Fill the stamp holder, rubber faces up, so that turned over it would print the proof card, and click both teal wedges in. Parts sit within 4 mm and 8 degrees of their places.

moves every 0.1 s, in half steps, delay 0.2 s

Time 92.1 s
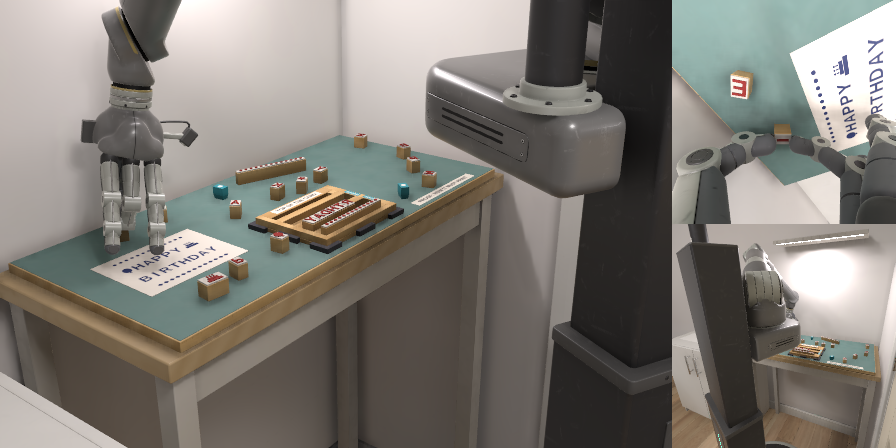C523 R416620538485598485540492409015t500479657i530608669m500516660r470611668e478492490

R516462504498498499500i500493504r500494504
R538460510498492499500i500494503r500497501
R572468518499488498500r500498501
R599478523500484500500i500497501r500498501
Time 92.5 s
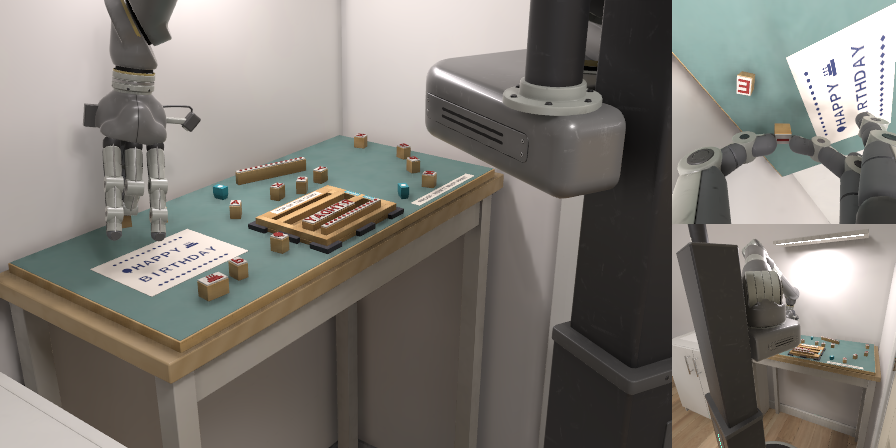C523 R420613539485598484542492410014t500479658i530599675m500517660r470602673e481485490

R614490525498482499500i500497501r500496502
R621498527498480499500
R621502529498480499500
R621500529497480497500
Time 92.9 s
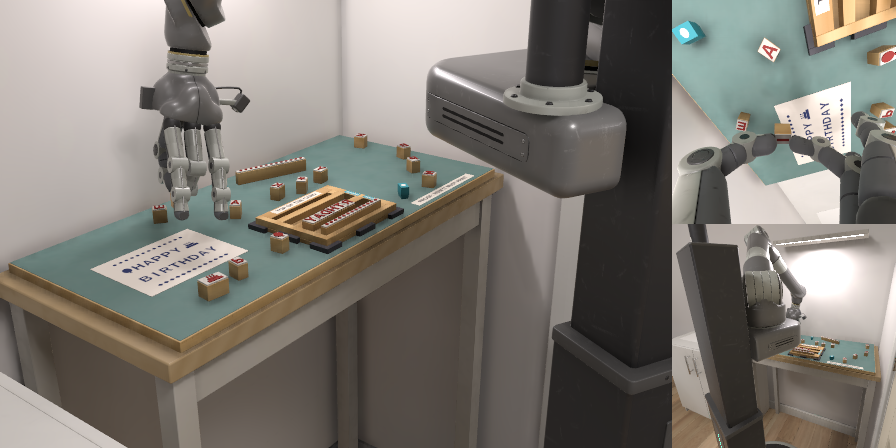C523 R444610544487598482554491416014t500479658i530595676m500517660r470599675e488473496

R623500528499480496500r500498501
R623500528499480496500
R621500529499482496500
R619500529498482499500
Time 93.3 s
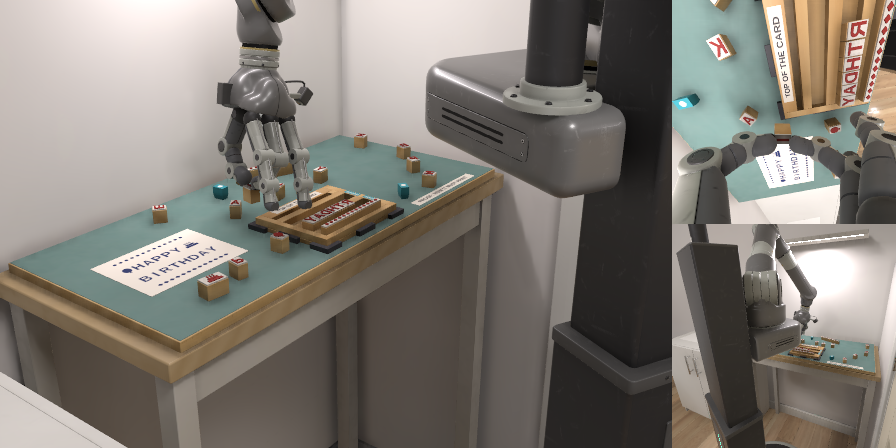C523 R471610550491597479566490425014t500479658i530595676m500517660r470597676e495465505

R619502527498480499500
R605504523499482496500
R582506517499488496500
R551506512499492498500
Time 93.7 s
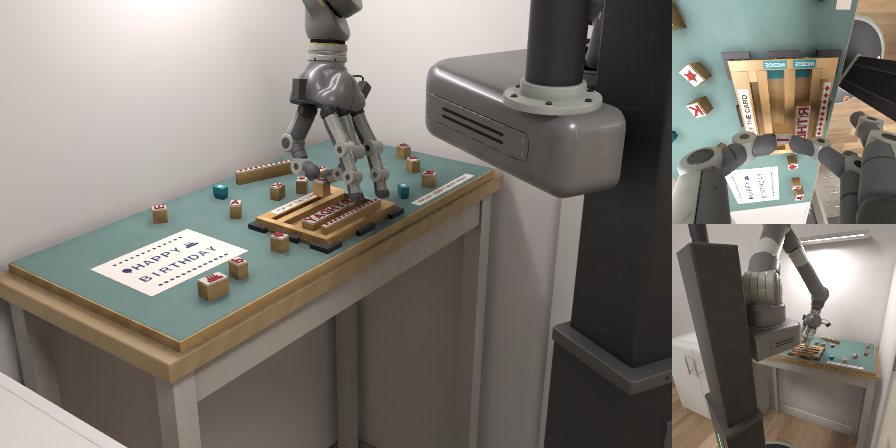C523 R493610556494597478575489434014t500479658i530595676m500517660r470597676e501462514

R523504506
hold
R500500500
hold
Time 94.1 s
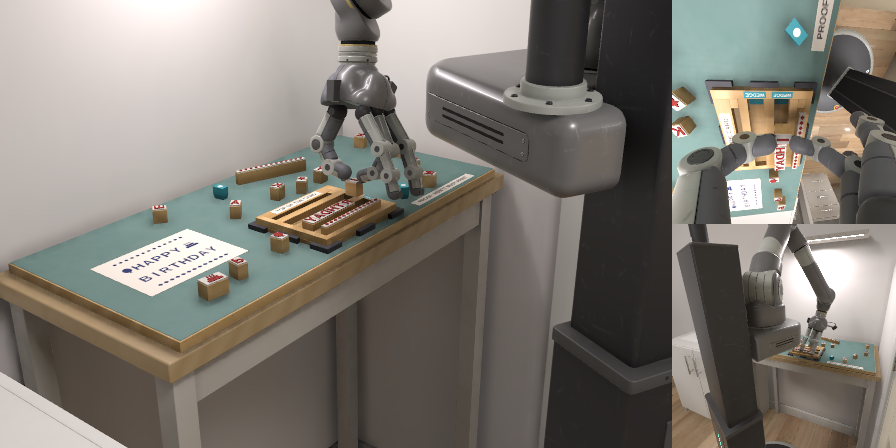C523 R503611558496597477578488438014t500479658i530595676m500517660r470597676e504461519

hold
hold
R498512501496498495500
R498522501493496490500
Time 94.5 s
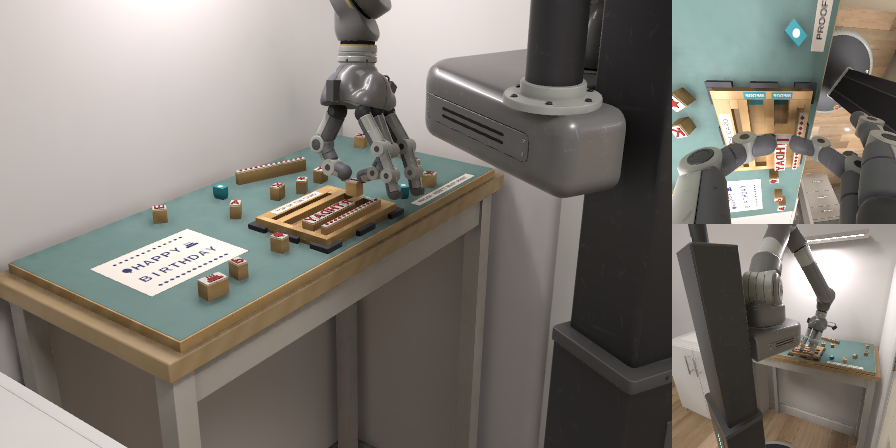C523 R503611558497597477578488438014t500479658i530595676m500517660r470597676e504461519

R498524501
R500518500
R502510499503500503500
R502504499506500507500
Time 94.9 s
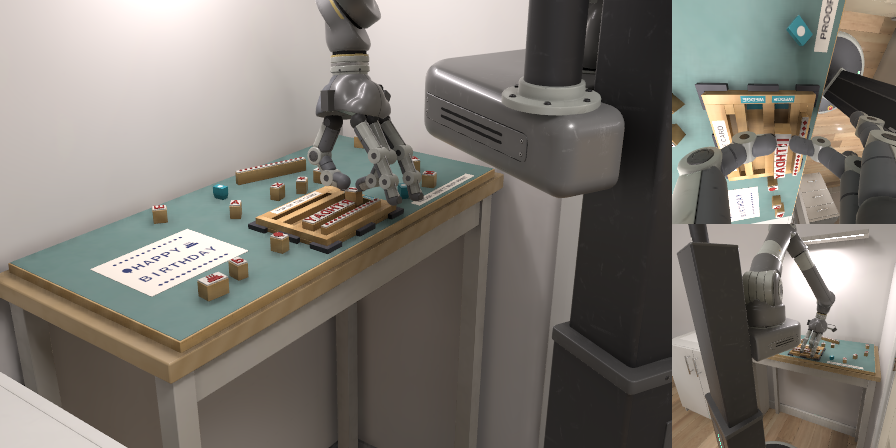C523 R502615558502596474578482440014t500479658i530595676m500517660r470597676e500466520

R499504496507500508500
R501504496507500510500
R503504495507500508500
R501506498t500504498m500494497
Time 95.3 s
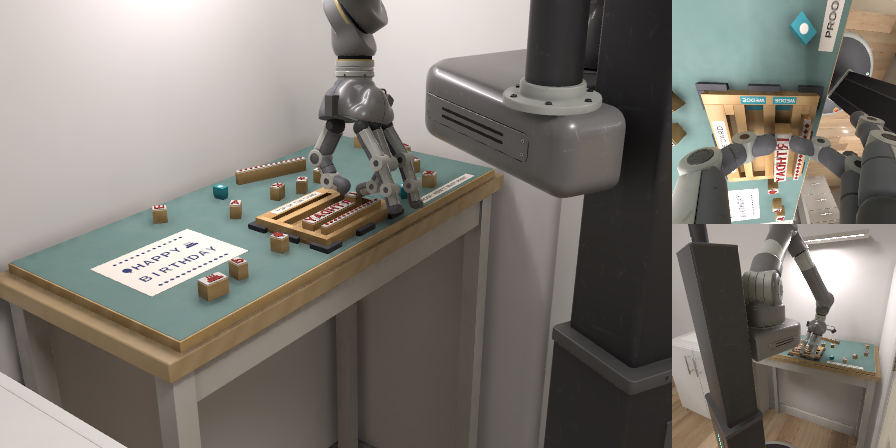C523 R502617557497597478579489440014t500479658i530595676m500516660r470597676e501465521

R498506499t500501499m500498499
R498504499t500499500m500501500
R500502500t500498500m500502500
Rt500497500m500503500
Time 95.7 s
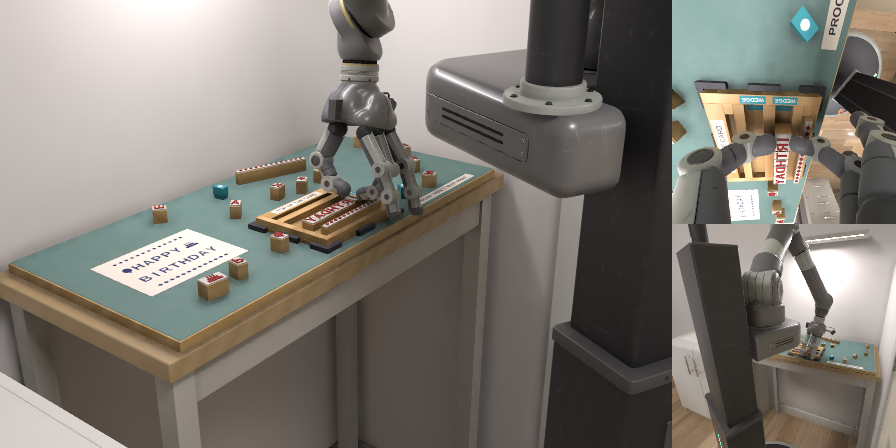C523 R502618557494598480579492439014t500479658i530595676m500517660r470597676e503464522

Rt500499500i500510495m500503500r500509495
Ri500517491r500516490
R500498500i500517490r500516490
R500494500i500516489r500516489
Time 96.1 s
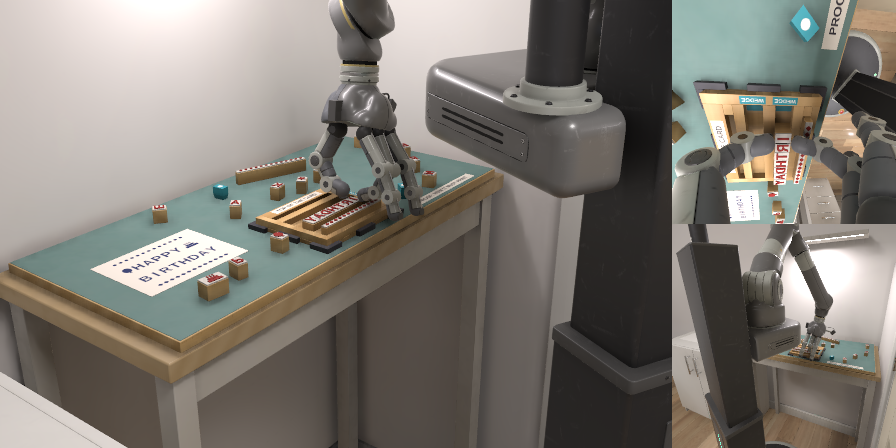C523 R502618557494598480579492439019t500477658i530600674m500519660r470601674e503464522

R501486502500498500500t500497500i500514489m500504500r500513491
R502480506500492500500i500511492r500510492
R506476515500482500500i500507495r500506495
R510478535501460498500m500502500
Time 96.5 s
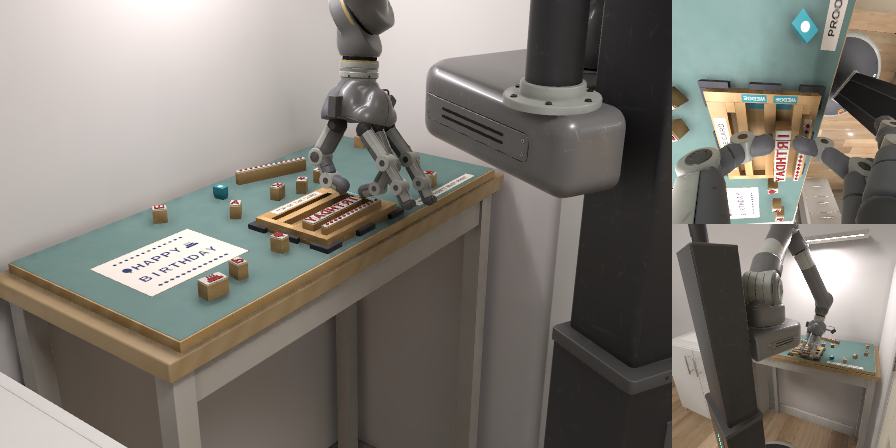C523 R502615557495598480581492442024t500476658i530622659m500522660r470621660e504463521

R516484556503438497500
R520492569505422496500
R522498575505414496500
R522500575505412496500
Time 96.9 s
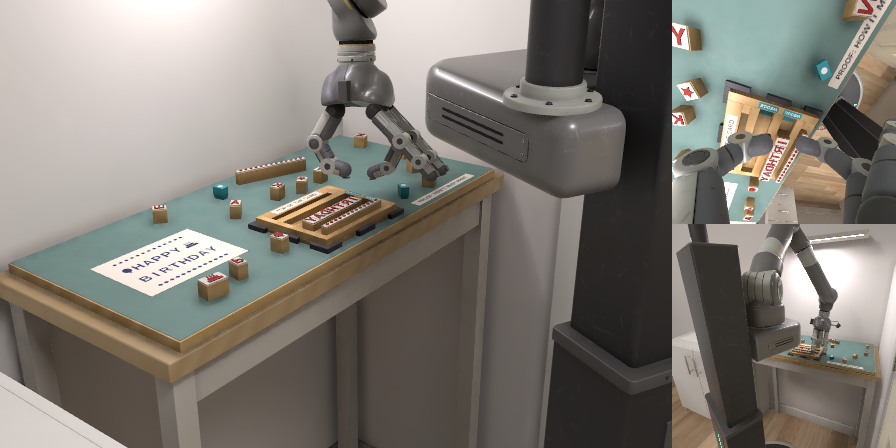C523 R505612566503598481596492473026t500474657i530624657m500524660r470624657e505462523

R522500575508412498500
R524500574508412500500
R526500574507412502500
R527500576507412502500
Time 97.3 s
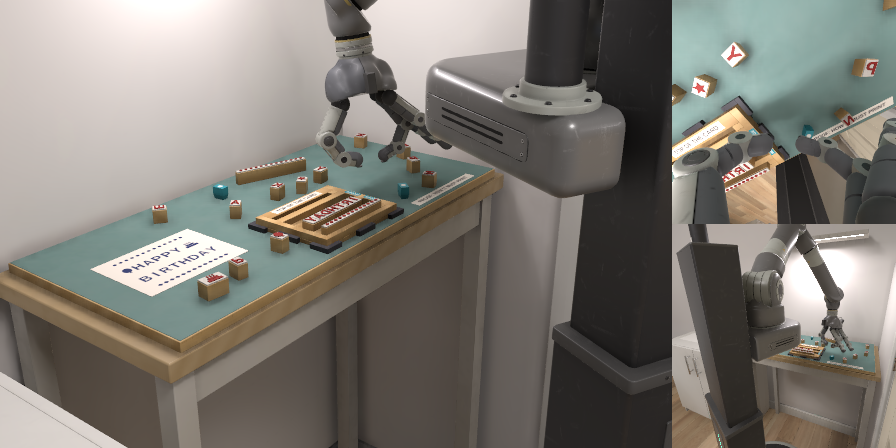C523 R511612583515599492592490539027t500474657i530624657m500524660r470624657e507464529

R525498576507412504500i500500499
R524498574506412505500
R528500573506412505500i500501499
R527500571504416505500
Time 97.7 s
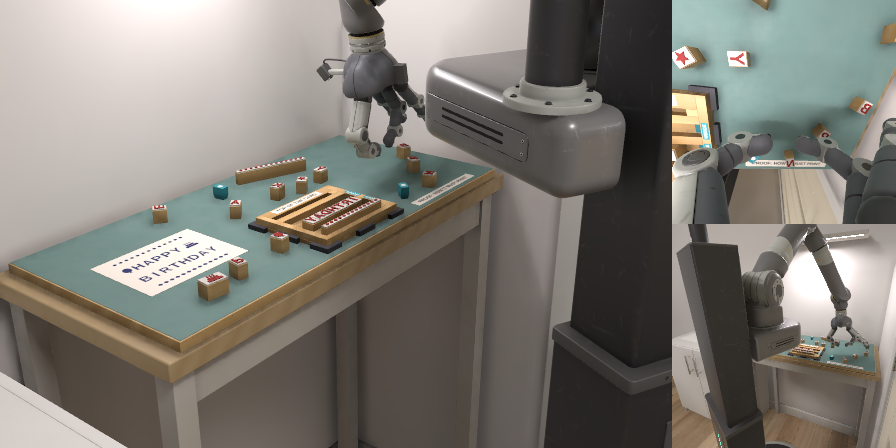C523 R517612602512599508539488591027t500474657i530623658m500524660r470624657e518463541

R525498572502418508500
R525498570502420508500
R526500567502422506500
R523504562500428506500
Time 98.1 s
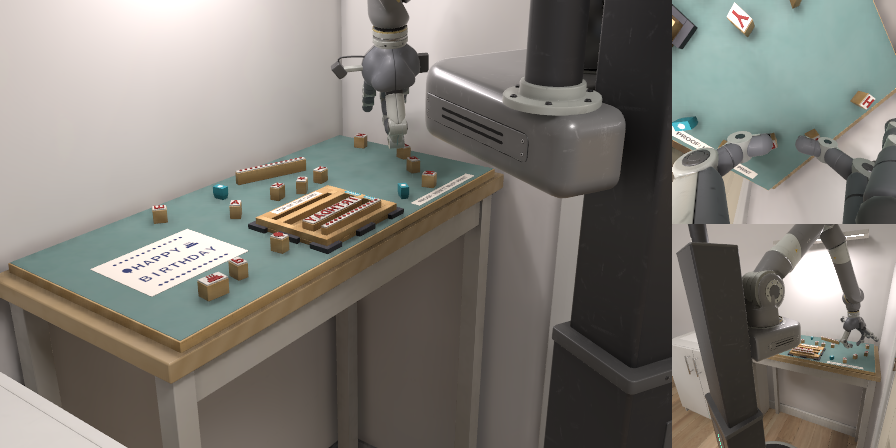C523 R522612616502599514484487598027t500474658i530625656m500524660r470624657e532462550

R519508557498436507500
R517514543499452504500
R509516522499474504500
R500514506501490502500
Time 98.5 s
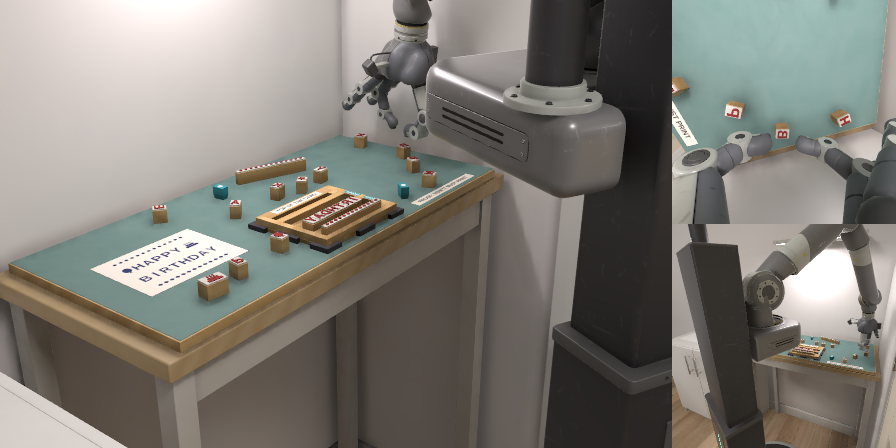C523 R526613629492599512438486577027t500474658i530625657m500524660r470624657e553467562

R500510500
R500506500
hold
hold
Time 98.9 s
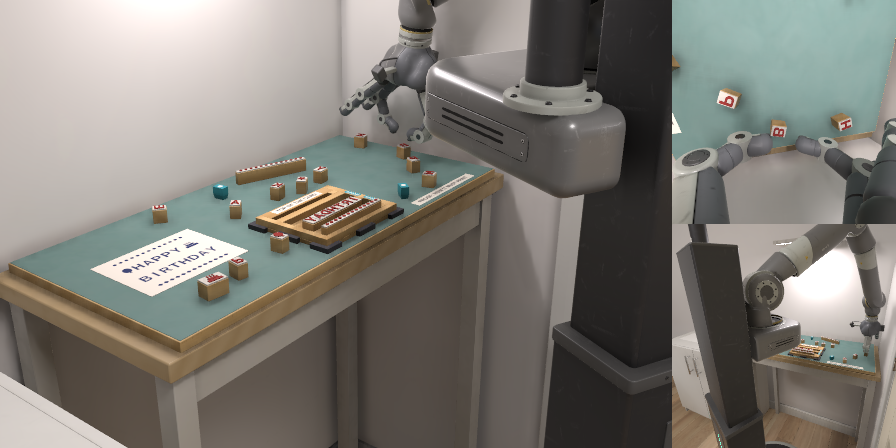C523 R527616631490599511432485572027t500474658i530625657m500524660r470624657e557471566

hold
R501510498
R503522495
R503524495498498501500
R501516498t500504501m500495500
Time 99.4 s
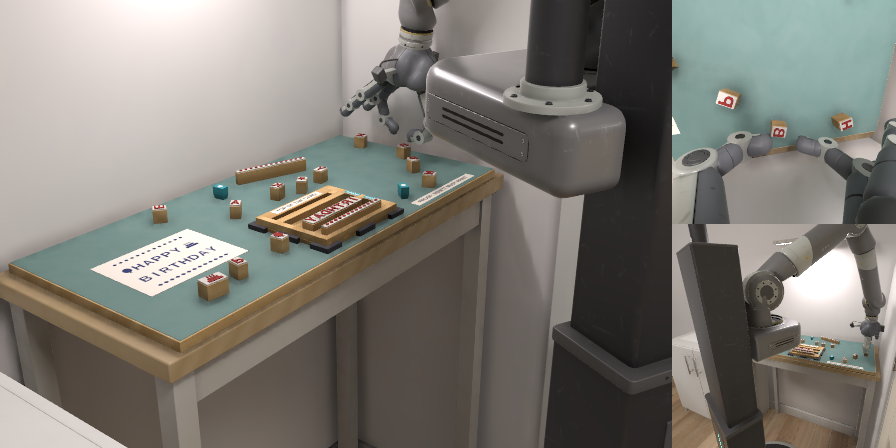C523 R527617631490599511432485572027t500474658i530625657m500524660r470624657e557471566

R502510499t500505501
R500506500t500505500m500495500
Rt500504500m500495500
Rt500503500m500495500
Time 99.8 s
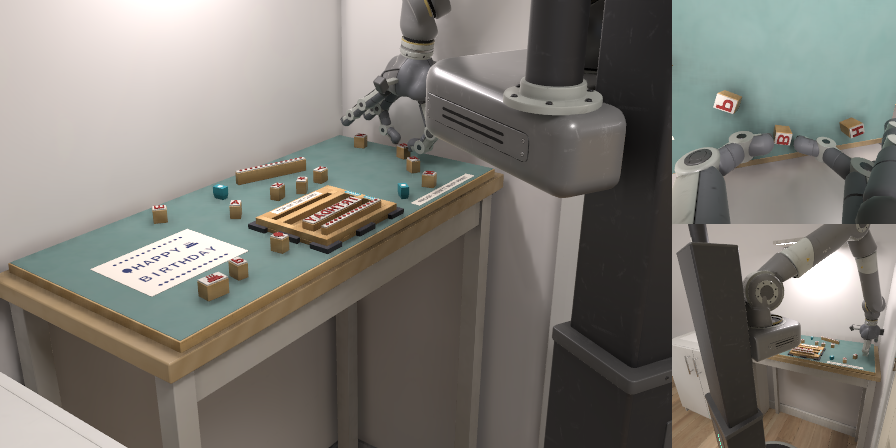C523 R527621630490599510431485571021t500476658i530625657m500521660r470624657e558474568

Rt500499499m500498499
Rt500501498i500496503m500496497r500497503
Ri500493506m500495497r500494505
R500500500t500503498i500493506m500495498r500493506
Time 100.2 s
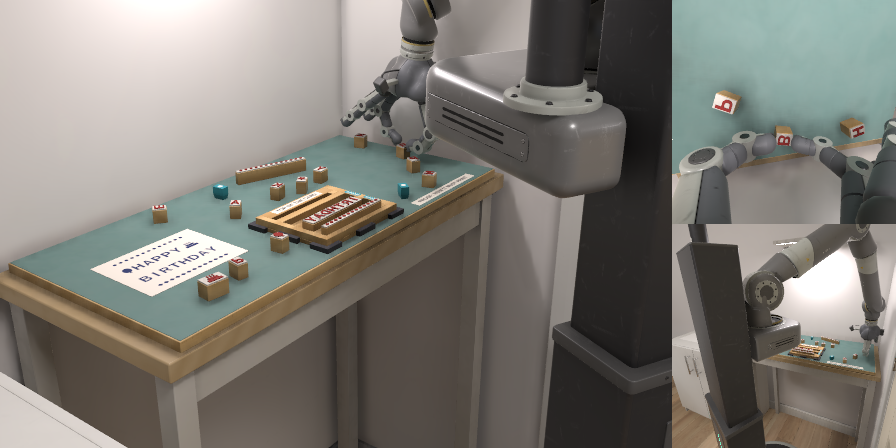C523 R527621631490599510432485571017t500478658i530625657m500518661r470624657e558474568

R500494500i500492506
R500486500i500492506r500494505
R499478498t500504499i500492505m500495498r500495504
R497466490i500492505r500495503
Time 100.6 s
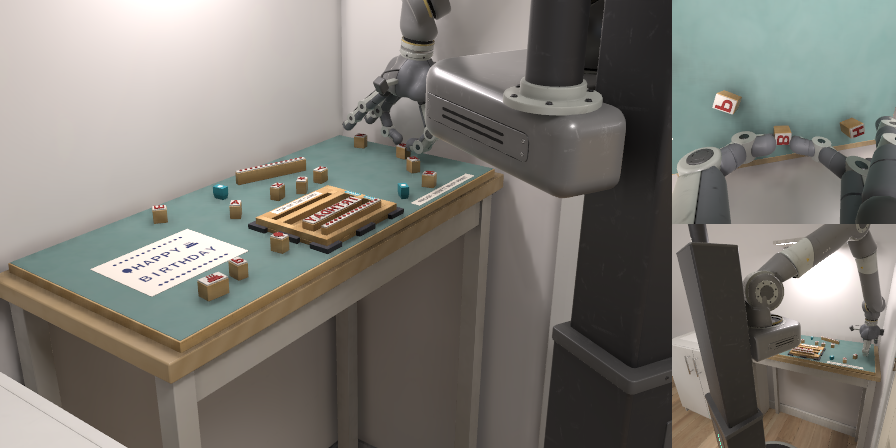C523 R527620631490599510432485571015t500479657i530617663m500517660r470618663e558474568

R493458477t500505498i500492505m500493497r500497502
R484462446500498500500t500505498i500492505m500492497r500496503
R474472418500496500500i500492505r500492505
R468484399500494500500i500492504r500493504
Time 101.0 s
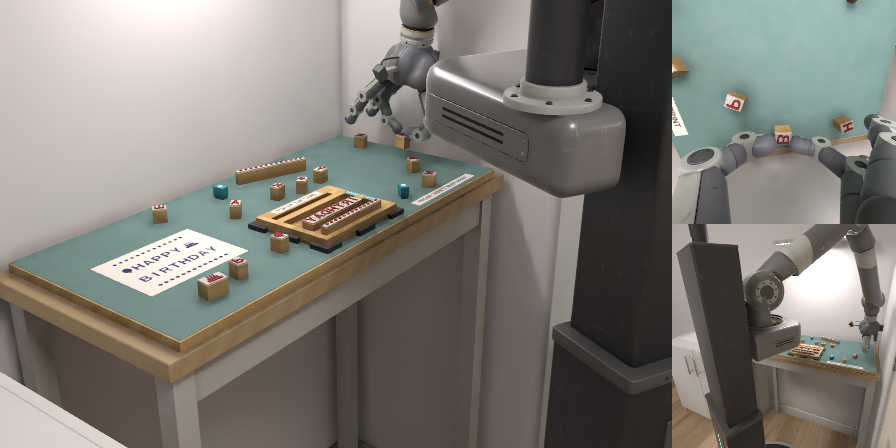C523 R526613627489599511431485571015t500479658i530606670m500517660r470612667e557465562

R465496389500492500500i500493503m500492496r500497502
R464500386501492502500i500495502r500496502
R464500386501494502500r500495503
R466500385500494500500i500498501r500497502
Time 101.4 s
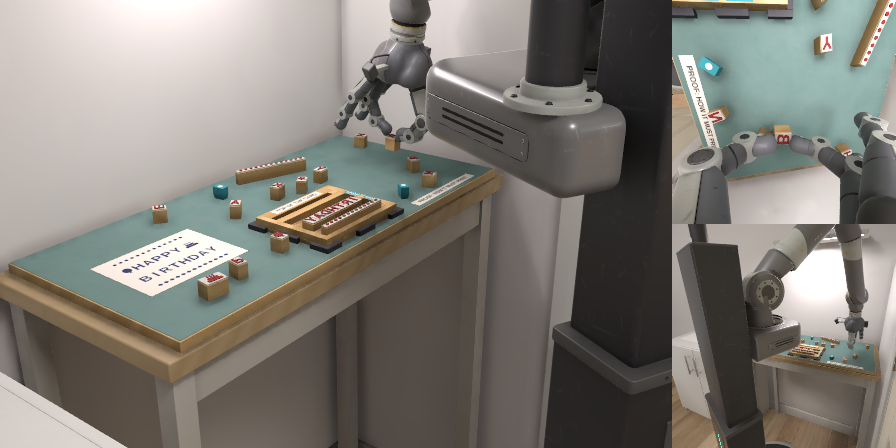C523 R519610604488599511428484568014t500479658i530597675m500517661r470606671e552455552

R466500385500494500500r500497501
R465502387500494500500
R466504391498494501500
R474504412498494501500r500497501
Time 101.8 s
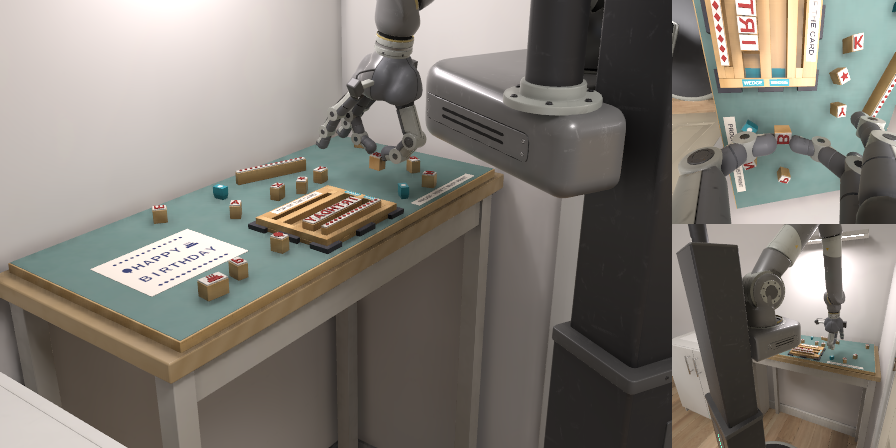C523 R512610582487598512426483564014t500479658i530595676m500517661r470602674e545450544

R481504437r500495502
R490504465
R496504487498498501500
hold
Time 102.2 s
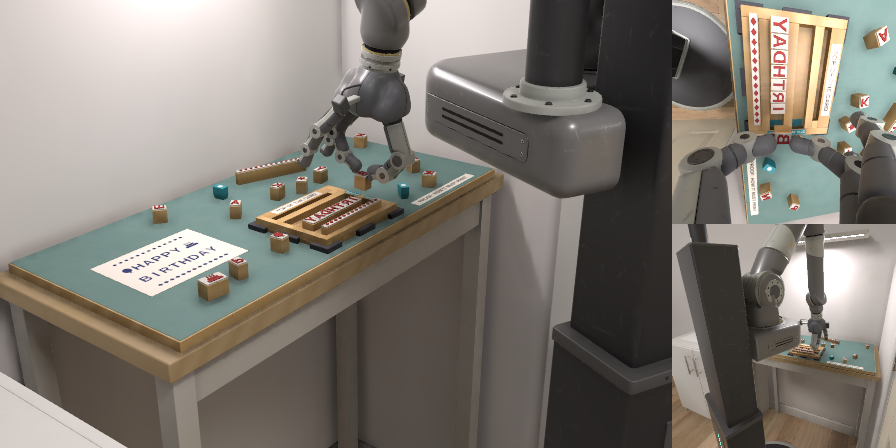C523 R506611562486598511423483562014t500479658i530595676m500517661r470597675e536448535

hold
hold
hold
R501512502505500503500
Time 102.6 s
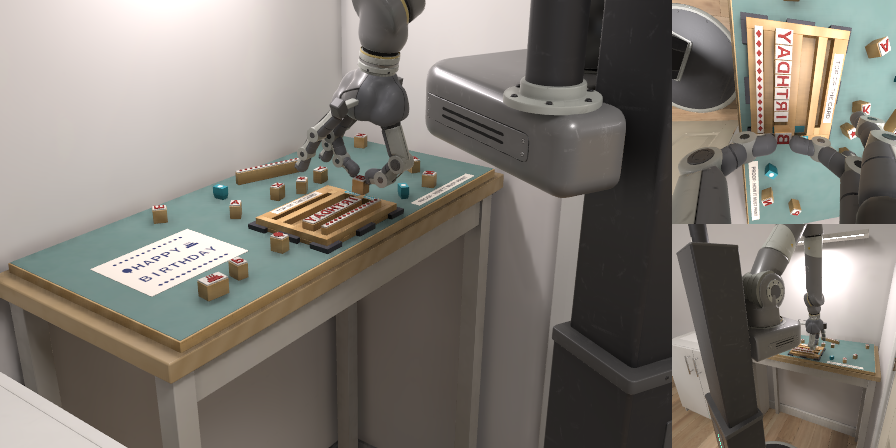C523 R505611561486599510423483561014t500479658i530595676m500517661r470595676e535448535

R502522501509500508500
R501522498
R502516499502500501500
R500510500499500498500
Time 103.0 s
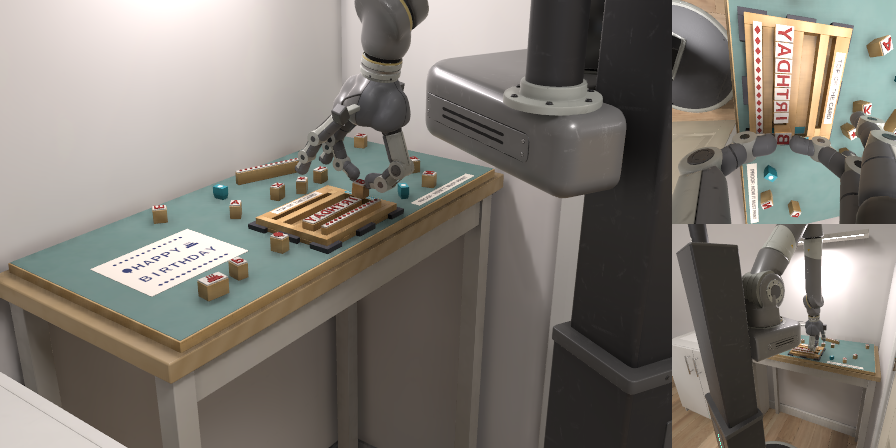C523 R505614561484598513423479561014t500479658i530595676m500517661r470595676e534450537

R498504499496500495500
R498502499493500490500
R496504501492500488500
R496504499493500492500
